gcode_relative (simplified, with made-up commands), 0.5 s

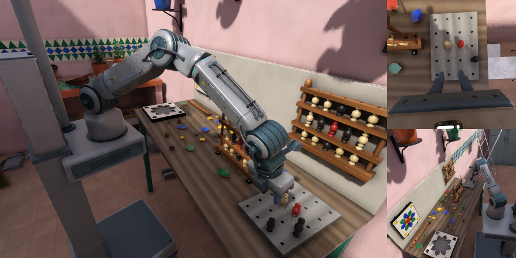R 307 -629 127, 33 -4 -94, -16 -99 -1, 35. Base. Camera -128 -800 564, 56 68 -48, 77 -64 1

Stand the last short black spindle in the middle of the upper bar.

G91 G1 X-16.3 Y-26.4 Z-13.0 A0.1 B-0.4 C-2.3 S35.4
